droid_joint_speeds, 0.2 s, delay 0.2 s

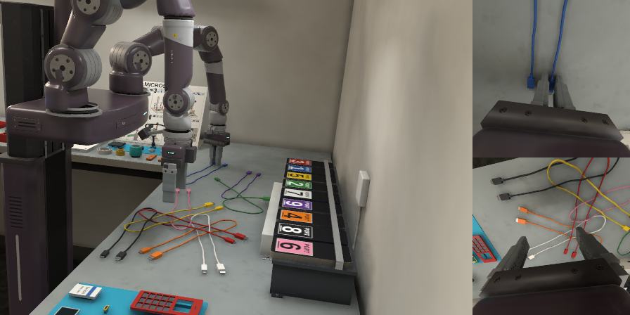R joints 0 22 32 123 -1 3 1, 318 -188 135, 0 0 -100, 0 100 0, 94. L joints 55 64 11 90 1 15 15, 298 525 14, 1 0 -100, -95 33 -1, 15. Torso joints 750. Base. Camera 585 -1233 523, -11 96 -26, 99 14 8

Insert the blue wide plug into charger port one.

[0.00, 0.00, 0.00, -0.01, -0.02, 0.01, 0.02, 0.00, -0.35, -0.47, 0.06, 0.41, 0.00, -0.02, -0.36, 1.00, 0.000, 0.000, 0.000, 0.00]
